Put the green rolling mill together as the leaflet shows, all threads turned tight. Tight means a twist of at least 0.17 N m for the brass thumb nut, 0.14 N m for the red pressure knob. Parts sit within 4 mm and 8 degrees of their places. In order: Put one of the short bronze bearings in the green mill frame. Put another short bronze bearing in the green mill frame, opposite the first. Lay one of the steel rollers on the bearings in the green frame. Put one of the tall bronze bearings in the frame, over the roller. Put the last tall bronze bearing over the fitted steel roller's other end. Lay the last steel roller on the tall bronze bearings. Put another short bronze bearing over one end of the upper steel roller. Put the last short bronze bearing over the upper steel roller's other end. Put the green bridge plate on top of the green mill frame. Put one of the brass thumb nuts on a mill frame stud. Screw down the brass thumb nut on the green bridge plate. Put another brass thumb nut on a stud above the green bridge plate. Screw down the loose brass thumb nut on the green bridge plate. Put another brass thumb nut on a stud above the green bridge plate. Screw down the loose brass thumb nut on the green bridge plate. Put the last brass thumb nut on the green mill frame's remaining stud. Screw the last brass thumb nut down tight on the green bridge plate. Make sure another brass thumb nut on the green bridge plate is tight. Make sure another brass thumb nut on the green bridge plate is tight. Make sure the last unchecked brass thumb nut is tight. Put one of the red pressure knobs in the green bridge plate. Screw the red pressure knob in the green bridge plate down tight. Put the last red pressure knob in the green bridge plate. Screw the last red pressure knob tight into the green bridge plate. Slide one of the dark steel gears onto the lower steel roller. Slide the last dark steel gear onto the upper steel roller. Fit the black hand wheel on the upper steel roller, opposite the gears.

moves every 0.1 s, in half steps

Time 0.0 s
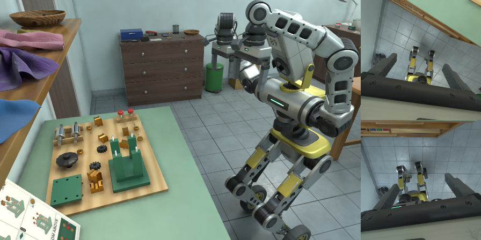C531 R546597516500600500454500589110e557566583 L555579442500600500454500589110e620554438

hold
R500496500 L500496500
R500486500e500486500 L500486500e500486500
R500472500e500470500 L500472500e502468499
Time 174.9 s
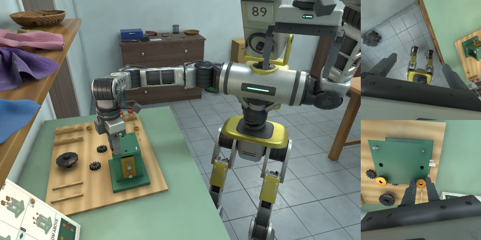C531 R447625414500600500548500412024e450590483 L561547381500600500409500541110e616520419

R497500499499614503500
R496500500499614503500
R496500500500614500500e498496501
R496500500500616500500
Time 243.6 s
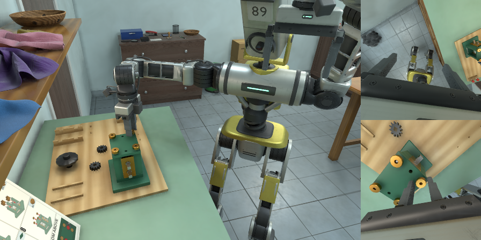C531 R456625440500600500513500599032e452588510 L561547381500600500409500541110e616520419

R500500500500386500500
R500500500500386500500
R500500500500386500500
R500500500502386499500
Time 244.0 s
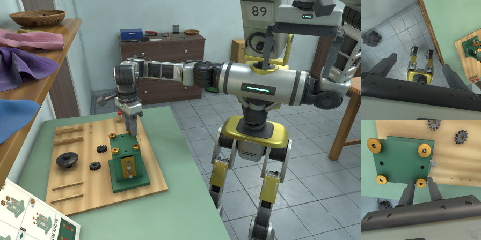C531 R456625440500600500432500573032e452588510 L561547381500600500409500541110e616520419

R500500500503414501468
R500500500500460500500
hold
hold
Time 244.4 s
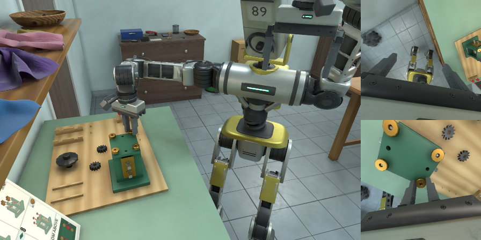C531 R455625440500600500414500551024e452589510 L561547381500600500409500541110e616520419

R500500500500526500500
R500500500500572500500e501492502 Le500502500
R502500499500606500500
R502500499498616501500
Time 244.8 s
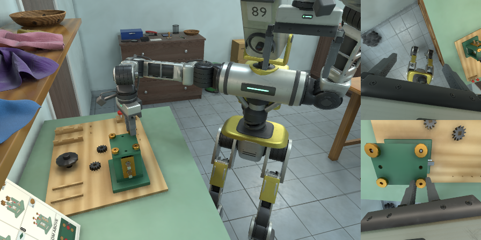C531 R455625440500600500457500590024e452588510 L561547381500600500409500541110e616520419

R502500499500614500500
R502500499500614500500
R502500499500616500500
R502500499500616500500
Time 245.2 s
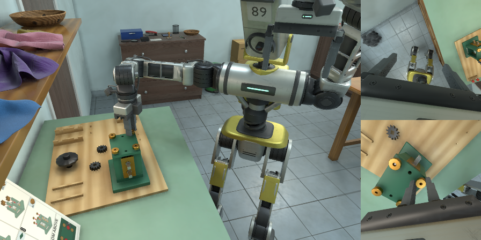C531 R455625440500600500542500591024e452588510 L561547381500600500409500541110e616520419

R502500499498616501500
R502500499498616501500
R502500499500616500500
R501500497500614500500
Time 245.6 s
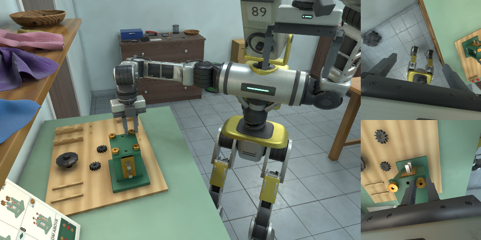C531 R455625440500600500597500524024e452588510 L561547381500600500409500541110e616520419

R501500497498614501500
R501500497498616501500
R501500497498616501500
R499500498500616500500
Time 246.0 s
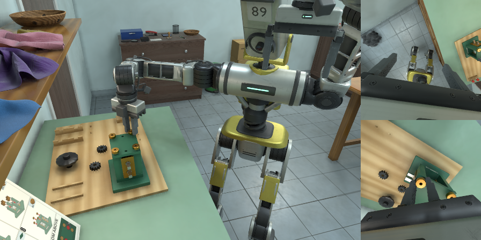C531 R455625440500600500580500440024e452588510 L561547381500600500409500541110e616520419

R499500498500616500500e501494502 Le500502500
R499500498498616501500
R499500498499616503500
R499500498500616500500
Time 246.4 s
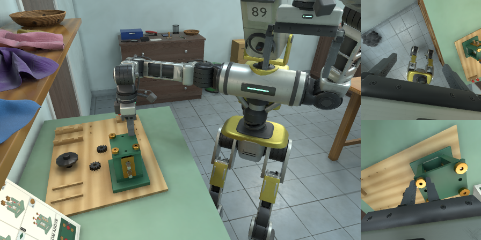C531 R455625440500600500505500400024e452588510 L561547381500600500409500541110e616520419

R499500498500614500500
R500500500500614500500
R500500500500616500500
R500500500500616500500
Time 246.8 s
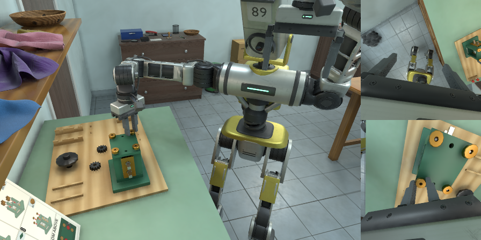C531 R455625440500600500434500425024e452588510 L561547381500600500409500541110e616520419

R500500500501590502500
R500500500501542502500
R500500500500510500500
hold
